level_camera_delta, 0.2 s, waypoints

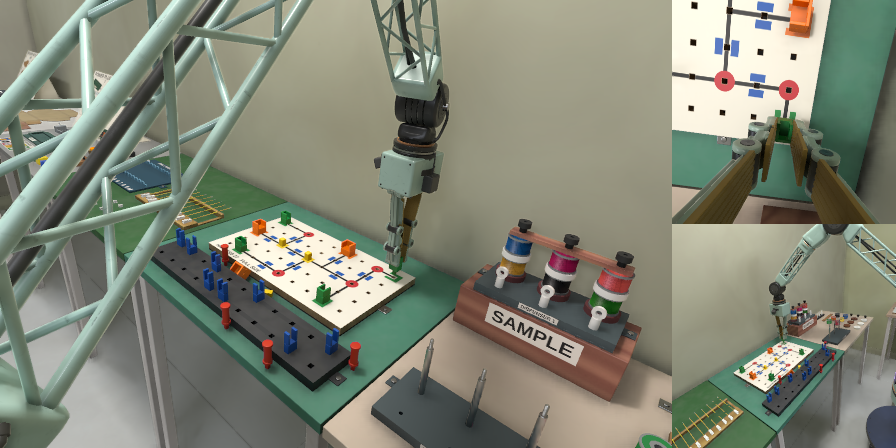R 175 464 839, -1 100 0, 67 1 74, 19. Base. Camera 530, 3 43 90, 100 -7 0

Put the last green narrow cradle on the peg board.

R499505501500500499490 B500500500
